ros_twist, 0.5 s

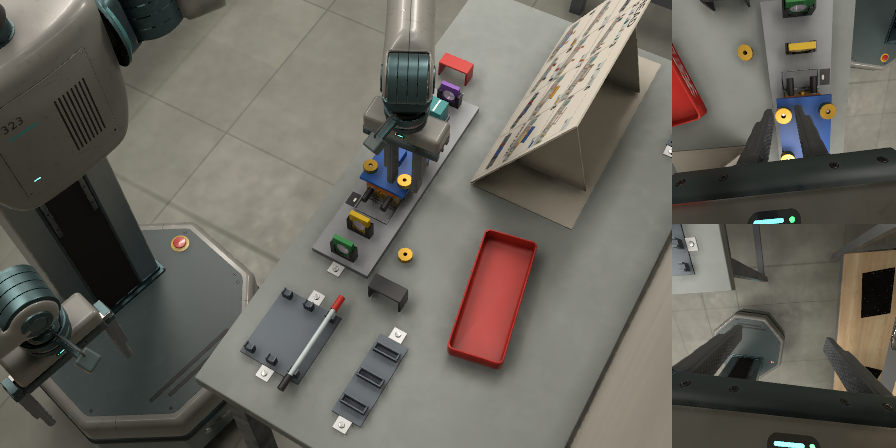R 436 -221 1024, 0 0 -100, 0 -100 0, 128. L 513 377 955, 0 0 -100, -96 -27 0, 33. Base. Camera 1054 -260 2198, -39 34 -86, 72 69 -5

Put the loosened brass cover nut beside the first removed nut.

right_twist: {linear: {x: 0.000, y: 0.000, z: 0.000}, angular: {x: 0.00, y: 0.00, z: 0.00}}
right_gripper: {position: 0.128}
left_twist: {linear: {x: 0.001, y: 0.000, z: 0.001}, angular: {x: 0.00, y: 0.00, z: -2.13}}
left_gripper: {position: 0.033}
cmd_vel: {linear: {x: 0.000, y: 0.000}, angular: {z: 0.000}}
